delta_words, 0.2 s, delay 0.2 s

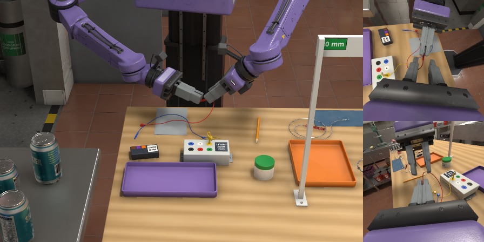R 44 871 1492, 89 26 -38, -39 0 -92, 4. L 85 851 1475, -64 72 27, 39 0 92, 28. Camera 979, 0 54 84, 100 0 0

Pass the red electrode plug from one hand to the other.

R up 1 tipaway 0 close 4 L down 11 tipaway 0
